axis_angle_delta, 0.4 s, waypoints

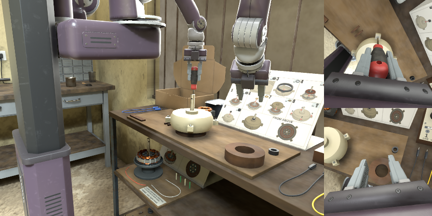R 388 -293 221, 58 28 -76, 45 -89 2, 46. L 495 66 230, -1 0 -100, 69 -72 0, 32. Base. Camera -242 -705 352, 57 78 -24, 81 -59 1

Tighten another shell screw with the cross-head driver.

right position: 0.0 0.0 0.0
left position: 0.1 0.0 0.2; rotation: -0.02 -0.58 0.81 0.7; gripper: 2.2
base: 0.0 0.0 0.0
